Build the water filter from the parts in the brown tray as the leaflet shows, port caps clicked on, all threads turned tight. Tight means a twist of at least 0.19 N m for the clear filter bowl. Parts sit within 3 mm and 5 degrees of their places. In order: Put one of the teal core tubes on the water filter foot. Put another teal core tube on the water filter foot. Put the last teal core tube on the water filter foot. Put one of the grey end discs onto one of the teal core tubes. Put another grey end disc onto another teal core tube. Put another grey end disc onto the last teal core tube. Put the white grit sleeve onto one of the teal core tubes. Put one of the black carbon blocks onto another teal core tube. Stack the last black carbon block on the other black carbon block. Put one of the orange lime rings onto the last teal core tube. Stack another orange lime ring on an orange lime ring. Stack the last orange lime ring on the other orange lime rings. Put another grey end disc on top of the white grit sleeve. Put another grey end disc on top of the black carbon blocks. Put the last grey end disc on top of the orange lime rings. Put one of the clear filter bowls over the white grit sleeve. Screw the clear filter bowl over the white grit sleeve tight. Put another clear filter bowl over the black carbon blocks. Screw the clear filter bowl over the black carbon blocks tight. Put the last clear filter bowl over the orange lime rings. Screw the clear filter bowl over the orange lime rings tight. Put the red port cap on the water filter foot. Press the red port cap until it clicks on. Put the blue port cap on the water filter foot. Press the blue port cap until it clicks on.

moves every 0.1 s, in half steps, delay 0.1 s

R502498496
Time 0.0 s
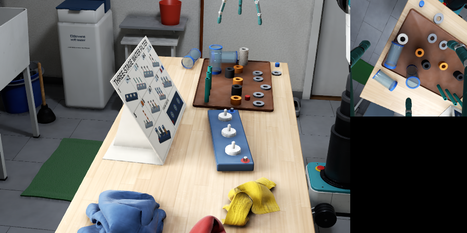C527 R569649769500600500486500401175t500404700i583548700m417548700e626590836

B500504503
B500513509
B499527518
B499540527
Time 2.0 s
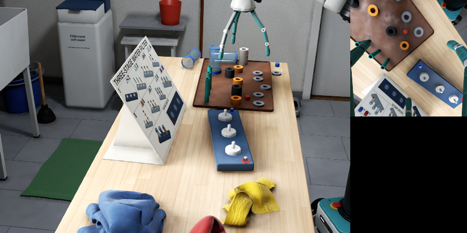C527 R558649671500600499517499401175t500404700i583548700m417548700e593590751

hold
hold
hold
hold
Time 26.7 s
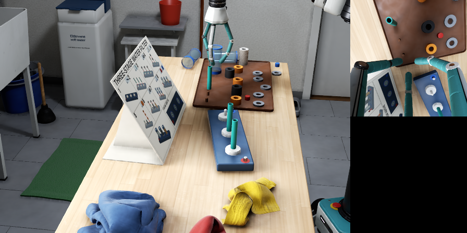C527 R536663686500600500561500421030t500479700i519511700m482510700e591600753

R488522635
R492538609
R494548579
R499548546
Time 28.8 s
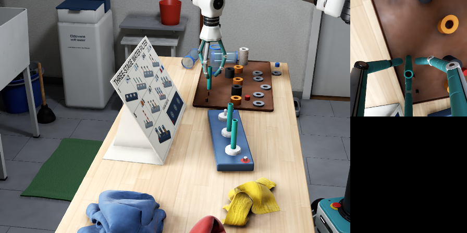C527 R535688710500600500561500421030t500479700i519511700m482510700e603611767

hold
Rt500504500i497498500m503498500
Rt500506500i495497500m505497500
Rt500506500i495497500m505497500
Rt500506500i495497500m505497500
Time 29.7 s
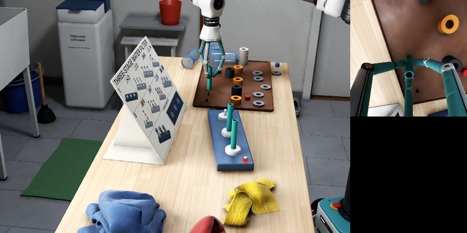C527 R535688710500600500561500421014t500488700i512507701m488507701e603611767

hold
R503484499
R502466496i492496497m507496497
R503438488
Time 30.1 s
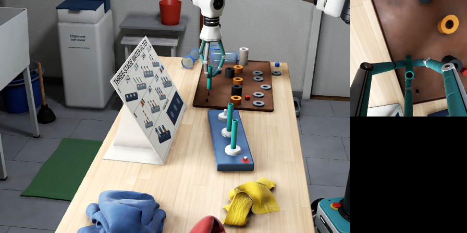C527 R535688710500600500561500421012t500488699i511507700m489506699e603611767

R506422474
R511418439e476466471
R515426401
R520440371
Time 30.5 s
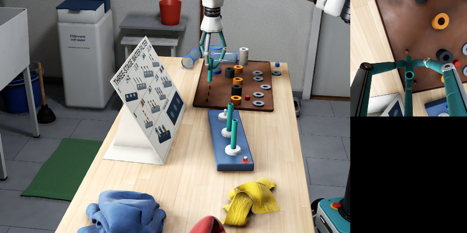C527 R535677706500600500561500421012t500488699i511507700m489506699e602608766

R522456354
R523466345
R524470344
R524472344e442474402
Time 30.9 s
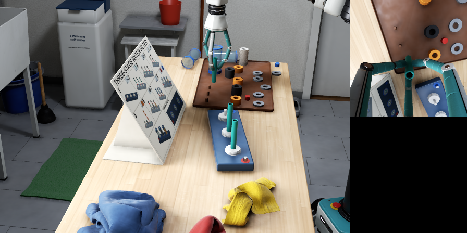C527 R537671687500600500561500421012t500488699i511507700m489506699e593603755

R524472344
R524472344i493495497
R524474344
R525480346
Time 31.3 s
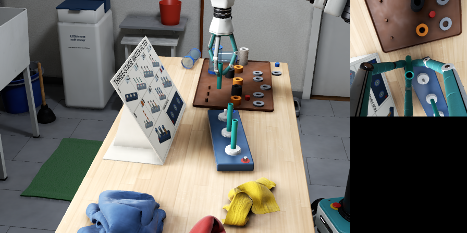C527 R539667663500600501561500421012t500488699i511507700m489506699e583599739

R523488356
R521508379
R516526408
R511536443
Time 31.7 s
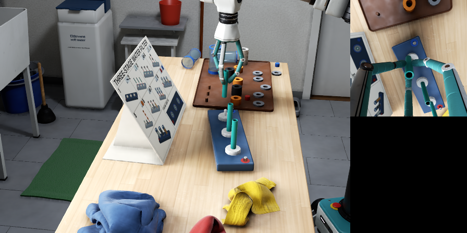C527 R542665639500600501561500421012t500488699i511506700m489506699e577597722

R505534469
R503522488
hold
hold
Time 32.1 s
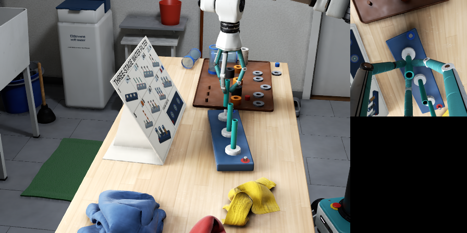C527 R543670633500600500561500421012t500488699i511506700m489506699e575599716

R503500499
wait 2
R500502500
R500506500
R500512500499500497500
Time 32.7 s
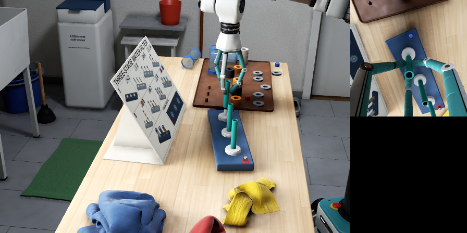C527 R543671633500600500561500421012t500488699i511506700m489506699e575599716

R502514501
R503514499
R503514499500500500500
R503516497
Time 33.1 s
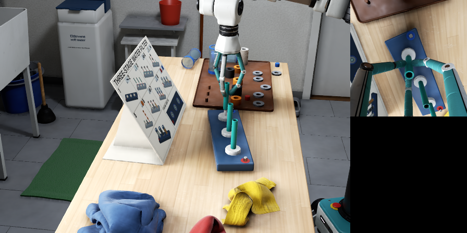C527 R543673634501600500561499421012t500488699i511506700m489506699e574601717

R503518497
R503520499
R503520499
R503518499
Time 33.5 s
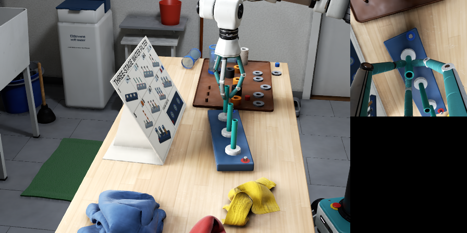C527 R543676634501600500561499421012t500488699i511506700m489506699e574602717

R501514498
R501510498
hold
R503500499
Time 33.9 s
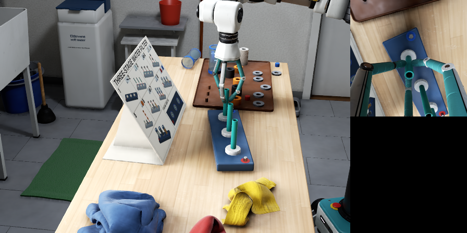C527 R543679634501600500561499421012t500488699i511506700m489506699e574604717

Rt500505499m508497498
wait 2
Rt500503499i496498499m504498499
R503498499t500500499i499500500m500499500
R503496499t500499500i501500500m499500500
R503494499t500498500i502501500m499501500
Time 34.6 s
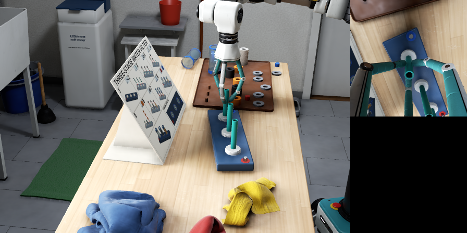C527 R543679634501600500561499421014t500487699i512507700m488507700e574604717

R503482497t500498500m498501499
R503466497t500497500i502501500m498502500
R503440497t500492500i507504500m493504500
R505420503502498501500t500487500i511506500m489507500e508460502
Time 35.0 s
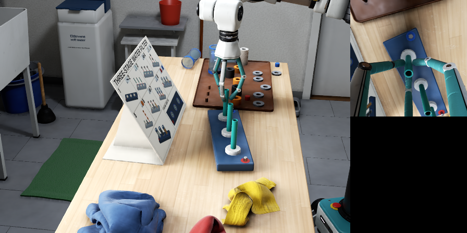C527 R543676634501600500561499421020t500484699i514508700m486508699e574603717

R524418524500484500500t500485500i513508500m487507500e514458526
R547432551500468500500m491505500
R570472577500444500500
R586512595500426500500
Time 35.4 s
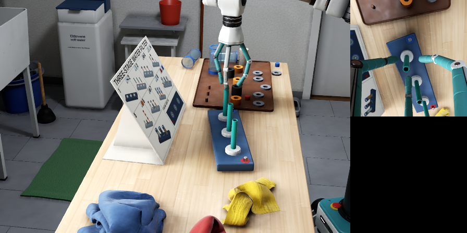C527 R545666636501600500566499425050t500468699i527516700m473516700e576597720

R593544605500412500500
R596558606500406500500
R595562608500404500500
R597564605500404500500
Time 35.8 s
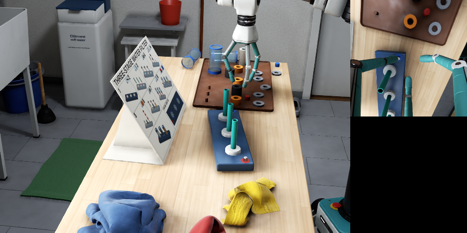C527 R560671653500600500593500464053t500467699i529517700m472516700e582600737

R591570599500406500500
R582574589500414500500
R566576571500432500500e552542577
R548574549500454500500e539534553
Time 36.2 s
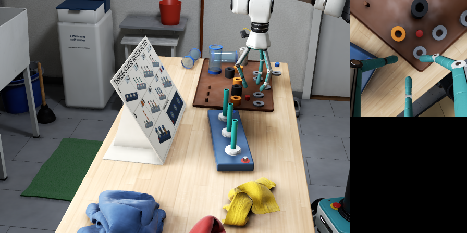C527 R574682668500600499599500512053t500467699i529517700m472516700e591608754

R529562527500474500500
R515546511
R507528503
R504514500
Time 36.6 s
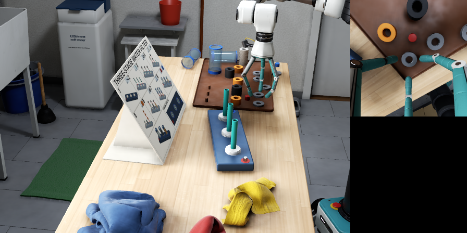C527 R578692673500600499596500527053t500467699i529517700m472516700e595612760

hold
hold
hold
R501508498502500501500
R500520500
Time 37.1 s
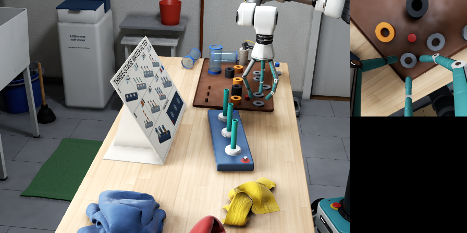C527 R579693673500600499596500527053t500467699i529517700m472516700e596613760

R501532498503500499500
R501540498
R503538499
R503530499
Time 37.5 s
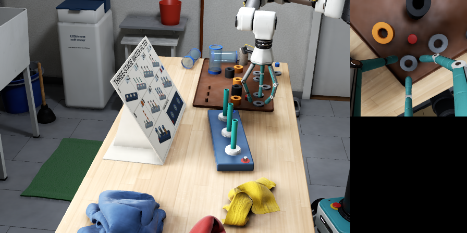C527 R578698673500600500596500527053t500467699i529517700m472516700e595615759

R503518499
hold
hold
hold
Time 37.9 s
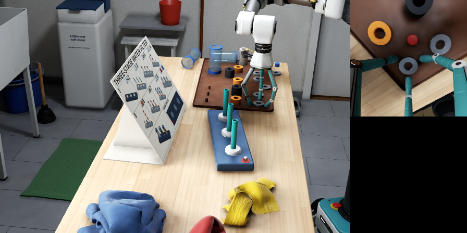C527 R578701673500600500596499527053t500467699i529517700m472516699e594616759

Rt500505500i495497500m504498500
hold
Rt500505500
Rt500505500i495497500m504497500
Rt500505500
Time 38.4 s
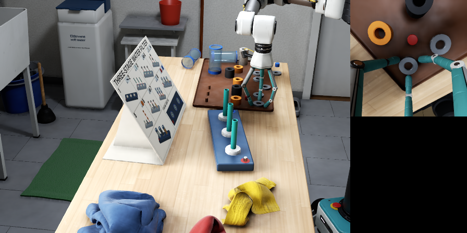C527 R578701673500600500596499527045t500472699i526515700m475515699e594616759

Rt500505500i496497500m504498500
Rt500501500i496497500m504498500
Rt500503499i495497499m505497499
Rt500507498i491495497m509495497
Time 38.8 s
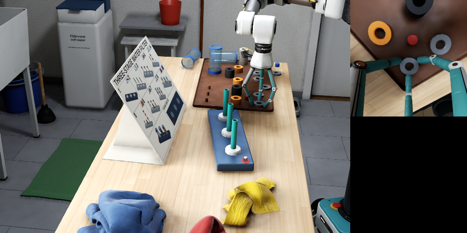C527 R578701673500600500596500527039t500476700i523513700m477513700e594616759

hold
R501492498
R501478498
R499458488
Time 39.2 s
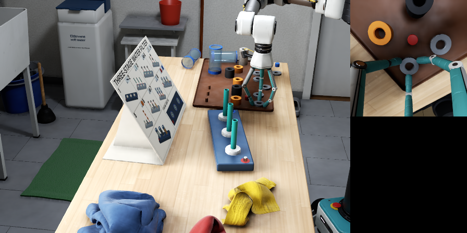C527 R578701673500600500596499527037t500477699i522513699m478513699e594616759

R494438475m507495498
R488428450e473464463
R475424420
R467426394
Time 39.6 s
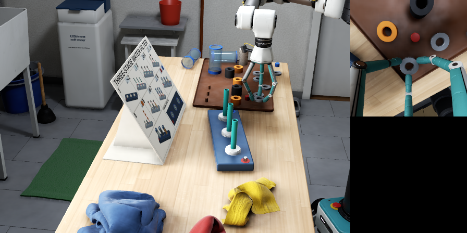C527 R577694671500600500596500527037t500477699i522513699m478513699e593613757

R463432379
R460438371
R459440369
R459442369
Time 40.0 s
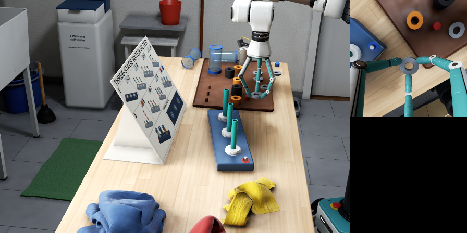C527 R572685657501600500596499527037t500477699i522513699m478513699e583608741

R459442369
R459442369e470470376
R458442368e477470375
R459442366e484468369
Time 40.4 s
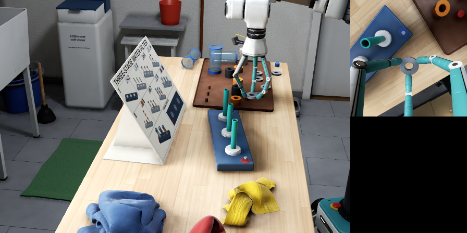C527 R564675635501600501596499527037t500477699i522513699m478513699e575603722

R460444367
R460444367
R459444369
R458444368
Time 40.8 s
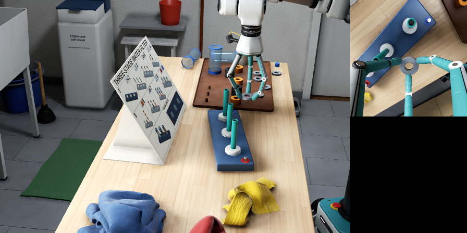C527 R557666615501600501596499527037t500477699i522513699m478513699e573598701

R458446368
R460458367
R461474370
R466500387
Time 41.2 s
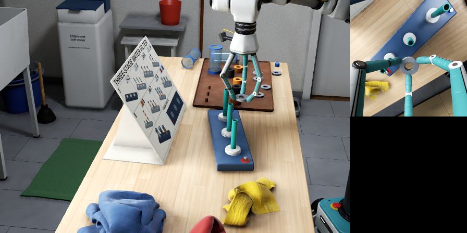C527 R549659595501600501596499527037t500477699i522513699m478513699e575595679

R475528416
R484544449
R492544474
R497532488
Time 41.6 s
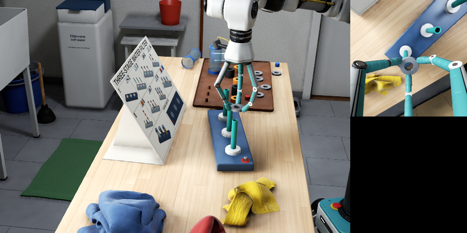C527 R544661580501600501596499527037t500477699i522513699m478513699e579598661

hold
hold
R503502499
hold
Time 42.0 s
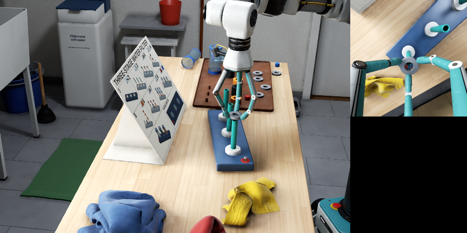C527 R543665578501600500596499527037t500477699i522513699m478513699e579600660

hold
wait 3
R504498502
hold
hold
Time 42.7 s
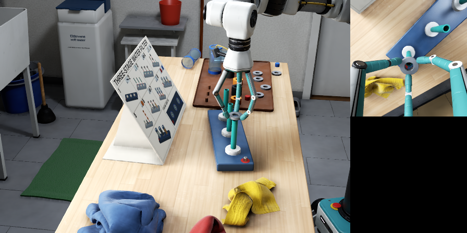C527 R543665578500600500596500527037t500477699i522513699m478513699e579600660

R503498499
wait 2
R503502497
R502506496501500503500
R502510496
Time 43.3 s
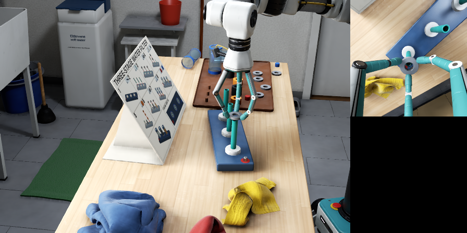C527 R543665578500600500596500527037t500477699i522513699m478513699e579600660

R501514498
R503514499
R503516499
R503518499
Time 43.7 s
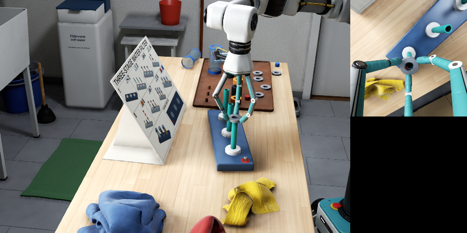C527 R543668578499600501596500527037t500477699i522513699m478513699e579601660

R503524499
R503534499
R503544499
R503560499
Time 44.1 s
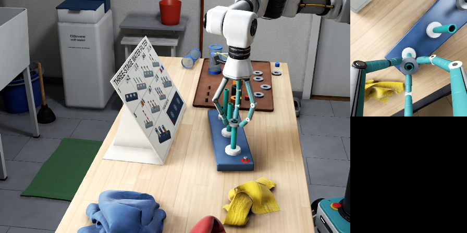C527 R543672578499600501596500527037t500477699i522513699m478513699e579603660

R503572499
R503576499
R503574499
R504562500
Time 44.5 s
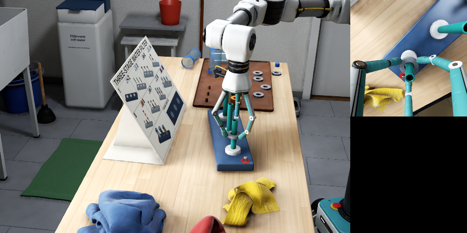C527 R543683578499600501596500527037t500477699i522513699m478513699e578608661

R503552499
R503536499
R503524499
hold
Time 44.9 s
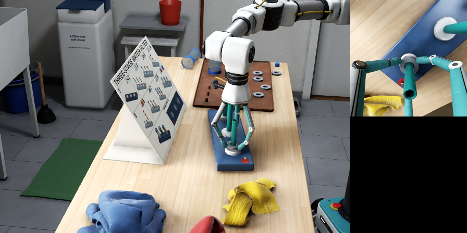C527 R543691578499600501596500527037t500477699i522513699m478513699e577613661

hold
hold
R503500499
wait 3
R503498499t500505499i494497499m506496499
Rt500502500i498499500m502499500
R503496499t500499500i501500500m499500500
R503494499t500499500i501501500m499501500
R503482499t500498500i502501500m498501500
